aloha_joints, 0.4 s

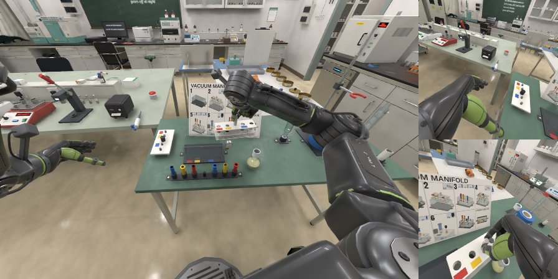R joints 83 49 -66 110 46 -115 115, 528 -292 234, 30 7 -95, 38 -92 5, 3, tips 15 34 124, 16 58 126, 6 45 65, -10 41 58, -22 41 52. L joints 135 -15 147 119 -53 -60 -73, 530 232 199, 31 -64 -71, -90 -44 0, 96, tips 15 12 123, 21 -106 124, 4 -106 125, -13 -107 122, -28 -104 102. Torso joints 377. Base. Head -19 42. Camera 102 -28 552, 70 -24 -67, -32 -95 0
[2.359, -0.261, 2.560, 2.079, -0.920, -1.051, -1.275, 1.00, 0.015, 0.012, 0.123, 0.021, -0.106, 0.124, 0.004, -0.106, 0.125, -0.013, -0.107, 0.122, -0.028, -0.104, 0.102, 1.449, 0.855, -1.156, 1.926, 0.798, -2.014, 2.014, 0.03, 0.015, 0.034, 0.124, 0.016, 0.058, 0.126, 0.006, 0.045, 0.065, -0.010, 0.041, 0.058, -0.022, 0.041, 0.052, 0.377, 0.000, 0.000, 0.000, -0.329, 0.733]

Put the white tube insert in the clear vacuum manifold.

[2.359, -0.261, 2.559, 2.081, -0.919, -1.053, -1.276, 1.00, 0.015, 0.012, 0.123, 0.021, -0.106, 0.124, 0.004, -0.106, 0.125, -0.013, -0.107, 0.122, -0.028, -0.104, 0.102, 1.586, 0.578, -1.428, 1.710, 0.851, -1.938, 2.190, 0.00, 0.018, 0.043, 0.122, 0.018, 0.049, 0.123, 0.006, 0.045, 0.065, -0.010, 0.042, 0.057, -0.021, 0.041, 0.053, 0.377, 0.000, 0.000, 0.000, -0.329, 0.733]
